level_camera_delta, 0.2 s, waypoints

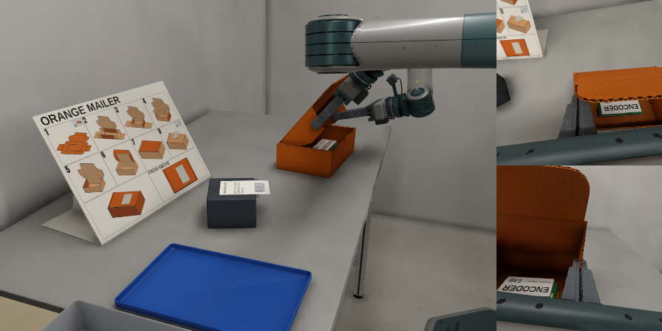R 282 395 1417, -84 28 47, 50 5 86, 2. L 188 361 1215, -56 78 28, 41 -4 91, 2. Base. Camera 1292, 0 37 93, 100 1 0

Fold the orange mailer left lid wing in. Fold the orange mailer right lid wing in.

R503507499504498505498 L504505498502501506514 B500500500
